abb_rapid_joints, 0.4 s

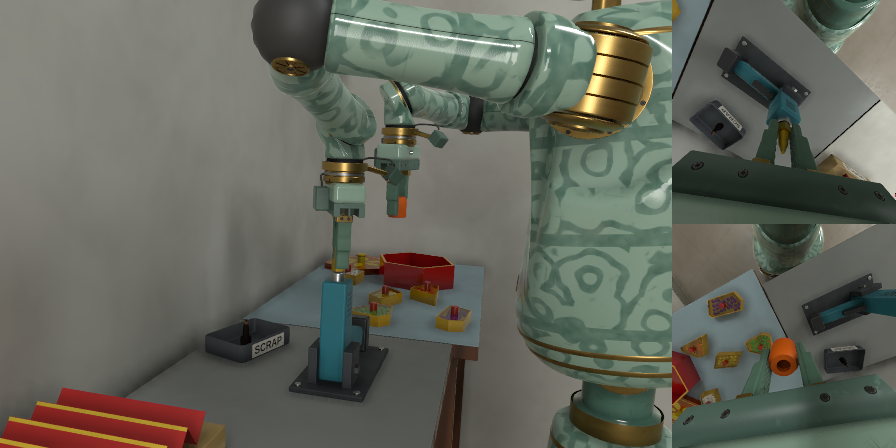R joints 97 33 -87 116 128 -113 120, 405 -107 1024, 0 0 -100, 0 100 0, 32. L joints 107 35 -111 118 115 -86 143, 403 134 964, 1 0 -100, -59 80 0, 17. Torso joints 339. Base. Camera 16 918 1140, 45 -88 -14, -89 -45 3
T_ROB_R: MoveAbsJ [96.8,33.2,-87.4,115.7,128.4,-113.1,119.7], vmax, fine, tool0;
T_ROB_R: g_MoveTo 32.5;
T_ROB_L: MoveAbsJ [107.3,35.4,-111.3,118.2,115.3,-86.5,143.0], vmax, fine, tool0;
T_ROB_L: g_MoveTo 17.4;
Set_torso [339.2];
Set_base [0.0,0.0,0.0];

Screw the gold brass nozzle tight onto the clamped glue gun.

T_ROB_R: MoveAbsJ [96.7,33.2,-87.4,115.7,128.3,-113.1,119.6], vmax, fine, tool0;
T_ROB_R: g_MoveTo 22.5;
T_ROB_L: MoveAbsJ [100.9,37.4,-103.8,118.1,115.2,-93.6,96.8], vmax, fine, tool0;
T_ROB_L: g_MoveTo 0.4;
